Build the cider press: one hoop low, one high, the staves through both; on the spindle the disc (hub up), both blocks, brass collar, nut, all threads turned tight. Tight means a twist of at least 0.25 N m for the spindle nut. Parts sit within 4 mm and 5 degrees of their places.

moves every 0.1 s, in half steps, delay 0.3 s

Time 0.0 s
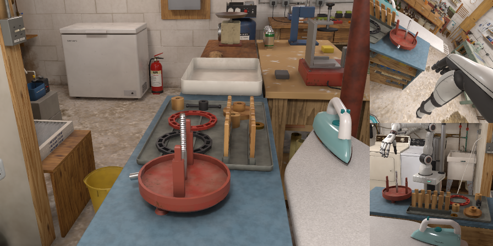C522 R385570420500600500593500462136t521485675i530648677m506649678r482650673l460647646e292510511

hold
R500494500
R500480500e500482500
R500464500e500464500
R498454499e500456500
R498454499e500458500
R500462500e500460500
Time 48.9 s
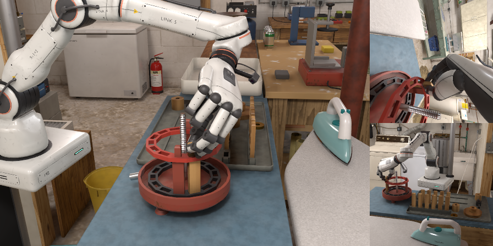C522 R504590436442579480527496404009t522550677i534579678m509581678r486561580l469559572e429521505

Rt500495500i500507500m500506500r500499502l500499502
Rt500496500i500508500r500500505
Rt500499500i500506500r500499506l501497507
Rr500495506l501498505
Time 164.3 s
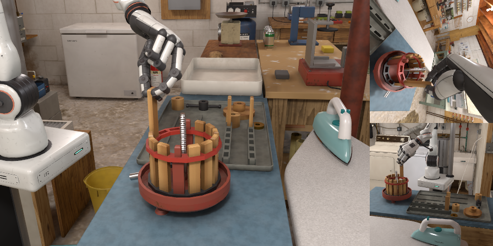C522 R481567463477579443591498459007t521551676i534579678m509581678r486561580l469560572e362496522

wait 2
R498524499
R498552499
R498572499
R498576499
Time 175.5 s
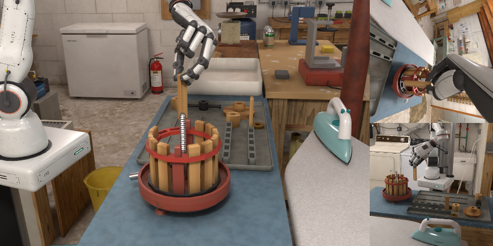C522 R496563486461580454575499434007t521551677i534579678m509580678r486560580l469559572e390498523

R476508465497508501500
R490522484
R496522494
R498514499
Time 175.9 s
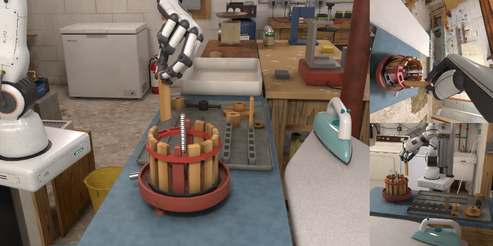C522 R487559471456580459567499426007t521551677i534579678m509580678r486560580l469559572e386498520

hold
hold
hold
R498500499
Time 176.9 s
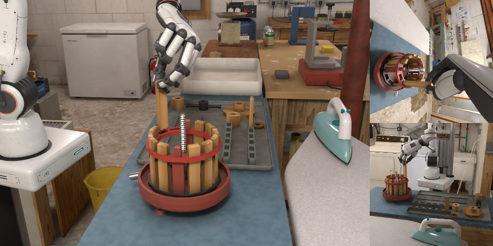C522 R486563470455579459566499425007t521551677i534579678m509580678r486560580l469559572e387498520

R498516499
R496508498
hold
hold
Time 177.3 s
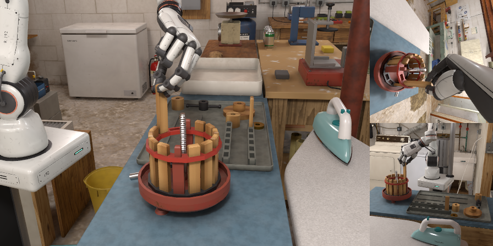C522 R486566470454578458566498425007t521551677i534579678m509580678r486560580l469559572e388498520

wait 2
R498524499
R498552499
R497574501
R499578502
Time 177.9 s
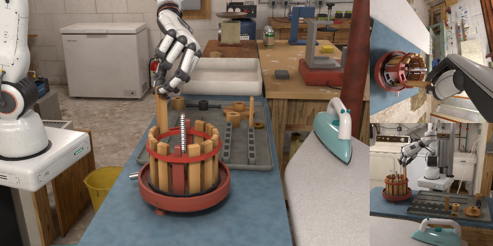C522 R486567469454579458566498425007t521551677i534579678m509580678r486560580l469559572e388498520

R499568502
R498552499
R496532498
R498518499t501509497i499495498m500497498r500501499
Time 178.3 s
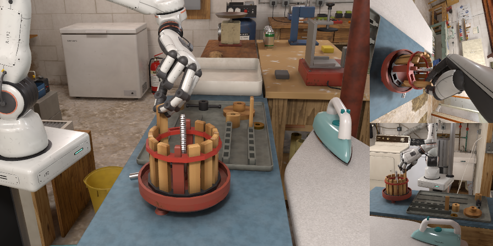C522 R486583470454578458566498425007t521551677i534579678m509580678r486560580l469559572e392499520

Rt500503499i500498499m500499499
Rt500499500i500501500m500501500r500499500
Rt500499500i500502500m500501500r500499500
Rt500498500i500502500m500502500
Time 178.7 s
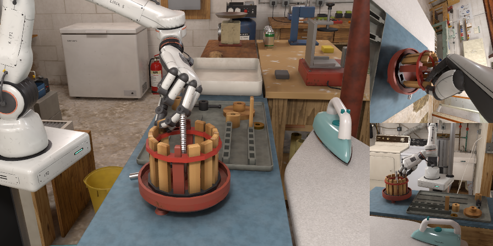C522 R486589470454578458566498425008t521551677i534579678m509580678r486561580l469559572e394499520

Rt500498500i500503500m500502500
Rt500495500i500507500m500506500r500500502l500499502
Rt501496500i500507500r500499505l500499504
Rt501498500m500504500l500498504
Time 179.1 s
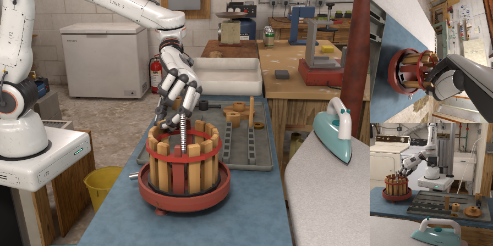C522 R486589470454579458566498425012t520548677i534581678m509582678r486560580l469559572e394499520

Rr500498509l501498507
Rl501499505
Rr500499506l501500504
Rr500500503l500500502
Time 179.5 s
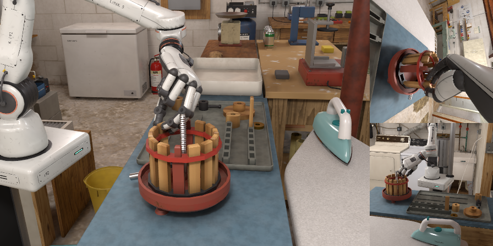C522 R486589470454579458566498425023t521544677i534588678m509588678r486558585l469557576e393499520

Rr500500503l500500502
Rl500500502
Rl501500502
hold
Rl501499501
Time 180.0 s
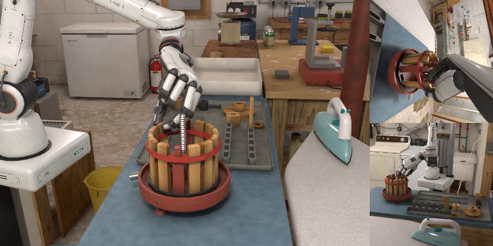C522 R486589470454579458566498425023t521544677i534589678m509588678r486557594l470556584e393499520

hold
R497500501
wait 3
R498474499
R498450499
R502448505501498498500
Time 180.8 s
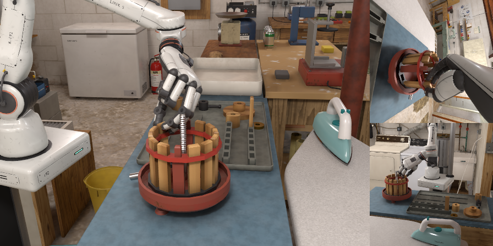C522 R486590470454579458566498425023t521544677i534589678m509588678r486557594l470555584e394499520

R512464517500496500500t500499500m500501500
R531484538499492502500
R551498561500486500500
R560508571502484501500
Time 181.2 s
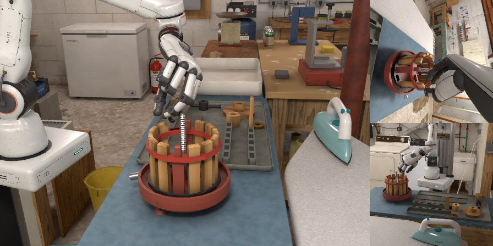C522 R487581471455579458567498425023t521544677i534589678m509588678r486557594l470555584e391499521

R564508577502482501500
R567508579500482500500
R567506579500482500500
R567508579503482499500
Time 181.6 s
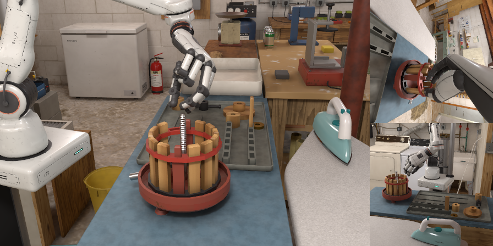C522 R501581487460579453575499434024t521543677i534589678m509589678r486557594l470555584e399501524

R565508578503482499500
R567506579501482498500
R567506579501480498500
R567508579503480499500
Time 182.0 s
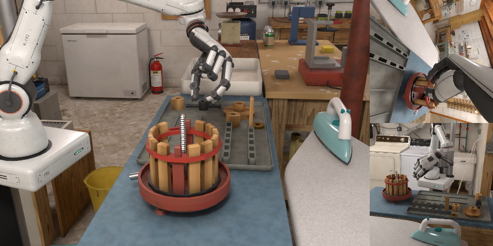C522 R516583504466578448583499445024t521543677i534589678m509589678r486557594l470555584e409506530

R565508578503480499500
R567506579501482498500
R568506577501482498500
R566506576503480497500
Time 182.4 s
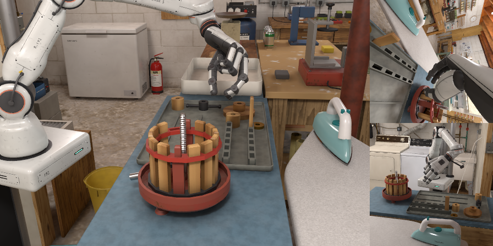C522 R529584520472578444589500455024t521543677i534589678m509589678r486557594l470555584e417511535

R568506577503480497500
R564506576501482498500
R561510570501482498500
R544516549501486498500
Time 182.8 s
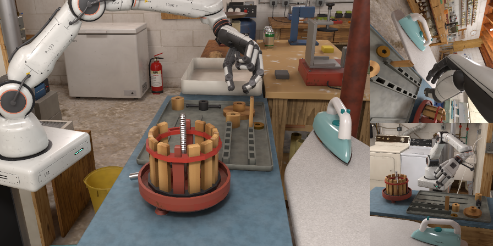C522 R546586539481578441595500470024t521543677i534589678m509589678r486557594l470555584e430524545

R523524526502492496500
R510528511
R502524501
R497512497
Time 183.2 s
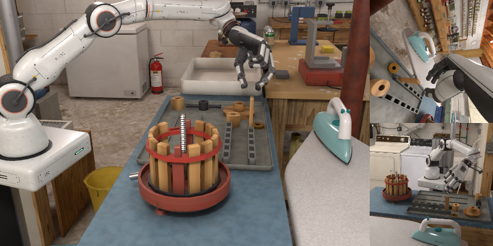C522 R556590551486578439598501478024t521543677i534589678m509589678r486557594l470555584e437535551

hold
hold
hold
R498498499
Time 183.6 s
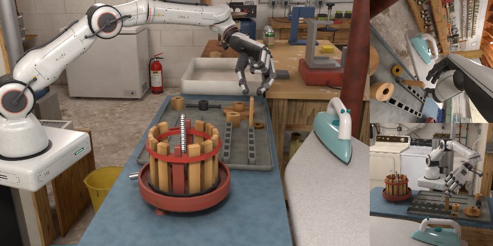C522 R557594552487579440598500479024t521543677i534589678m509589678r486557594l470555584e437535551

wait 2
R498520499500498500500
R498540499
R499542497
R499528497
